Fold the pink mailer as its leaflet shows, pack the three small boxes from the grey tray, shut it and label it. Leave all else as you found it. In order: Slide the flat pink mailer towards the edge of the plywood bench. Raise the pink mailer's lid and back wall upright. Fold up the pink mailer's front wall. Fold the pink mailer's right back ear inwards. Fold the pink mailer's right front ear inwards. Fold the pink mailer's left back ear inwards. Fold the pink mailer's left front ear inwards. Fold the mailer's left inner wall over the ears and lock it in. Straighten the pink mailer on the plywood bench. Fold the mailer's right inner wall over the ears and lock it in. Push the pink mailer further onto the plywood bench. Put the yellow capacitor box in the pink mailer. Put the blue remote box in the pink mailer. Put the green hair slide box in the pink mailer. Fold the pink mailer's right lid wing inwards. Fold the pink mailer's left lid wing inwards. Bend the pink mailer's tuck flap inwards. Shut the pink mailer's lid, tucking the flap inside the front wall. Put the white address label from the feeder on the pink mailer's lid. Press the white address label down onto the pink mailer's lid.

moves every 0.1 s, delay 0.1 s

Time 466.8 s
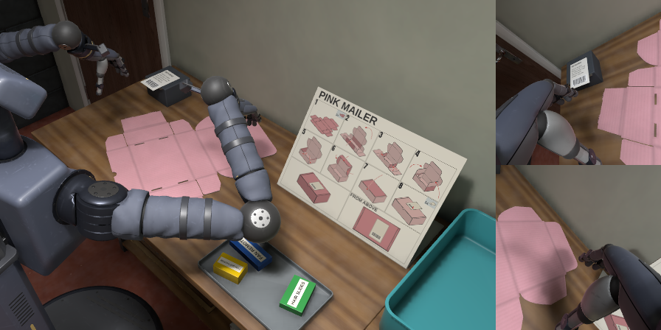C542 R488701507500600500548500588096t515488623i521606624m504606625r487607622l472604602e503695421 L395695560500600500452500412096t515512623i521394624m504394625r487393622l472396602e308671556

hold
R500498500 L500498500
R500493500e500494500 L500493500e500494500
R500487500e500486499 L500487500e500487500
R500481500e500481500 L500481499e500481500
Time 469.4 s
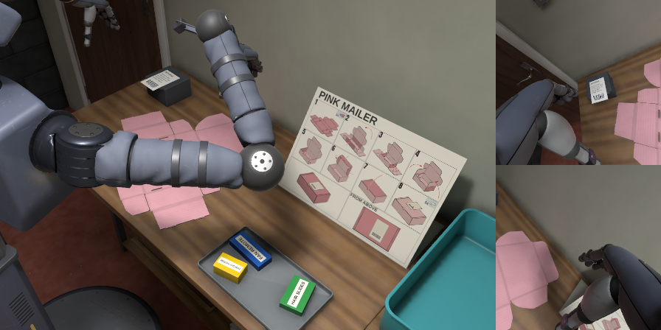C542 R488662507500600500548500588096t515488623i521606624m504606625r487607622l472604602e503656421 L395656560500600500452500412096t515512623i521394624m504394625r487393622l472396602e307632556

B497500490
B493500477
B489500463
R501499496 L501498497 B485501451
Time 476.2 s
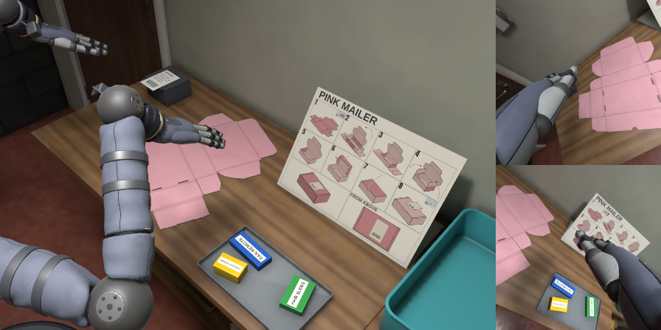C542 R461662432500600500571500570030t559602575i526641600m505652603r483641602l461621588e450656346 L387656510500600500429500430029t556396574i527360601m505345600r482355597l461380589e314651532

R493530519498503502500i500501498 L509528524499505502500e474499506
R490541526498504503500 L511538534498507502500e473506505
R490543528498504503500l499502497 L512541537498507502500e480514503
R491542527498504502500i500501499 L513541536498507502500
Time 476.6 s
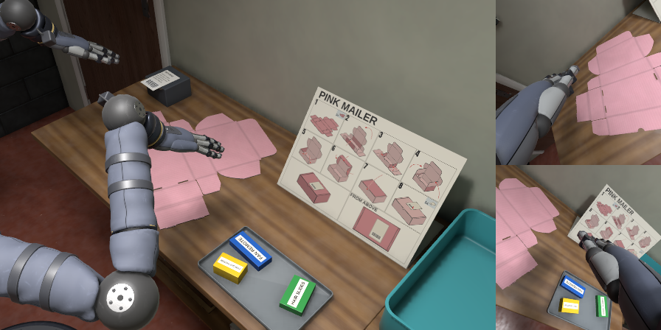C542 R458675440496600498574504567029t556604575i526641600m505653602r483645597l461621588e451660351 L391668521497600498423497436028t556396574i527360601m505346602r482355597l461380589e306651533

R491541526498505502500i500501499 L513540534498507502500e496525498
R490542526498505503500i500501498 L512540534499507502500e500524497
R490542526498504503500i501502497 L512541535499507502500e502518497
R490542526498504503500 L512541536499507502500e503515497
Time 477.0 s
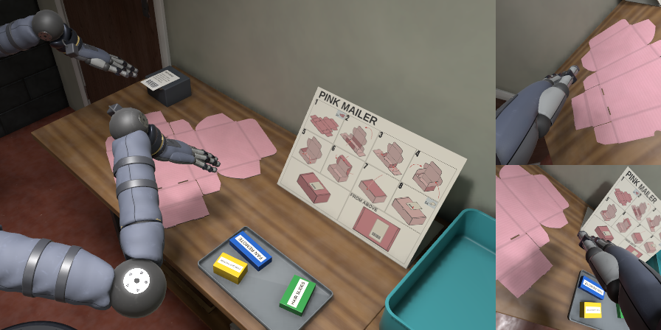C542 R454694452492600494579510561029t556604575i526641600m505653602r483645597l461621588e451668362 L396685536493600496417492444028t556396574i527360601m505346602r482355597l461380589e304660533

R491542526498504502500 L513540535499507502500e507511497
R491542525498504502500i500501499 L513540534499507502500e512512496
R491540524498504502500 L513540534499507502500e515513494
R493538519499504502500 L512540534499507502500e520511493
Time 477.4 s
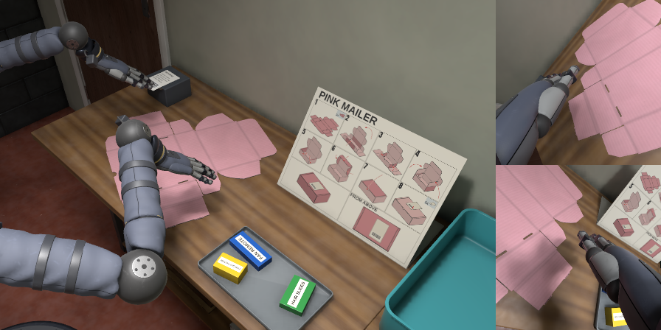C542 R449712463488599492582515556030t556604575i527644597m505653602r483645597l461621588e449677373 L402703551488599494412487454028t556396574i527360601m505346602r482355597l461380589e307666532

R495536514499503501500 L512540533499507502500e525508492
R497534507500501501500 L510539527499506502500
R499531502 L508537520499504501500
R500521500 L505535512500502500500
